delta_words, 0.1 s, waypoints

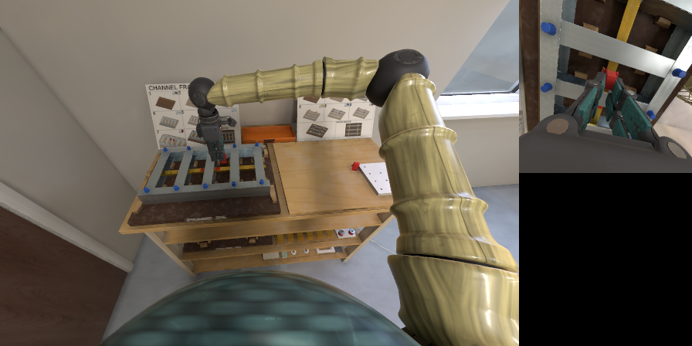R -161 432 516, 0 100 0, 10 0 -99, 13. Base. Head 0 46. Camera 553, 0 72 70, 100 0 0

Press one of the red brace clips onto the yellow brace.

R left 71 down 1 near 15 ccw 1 close 13 B500500500 E499497
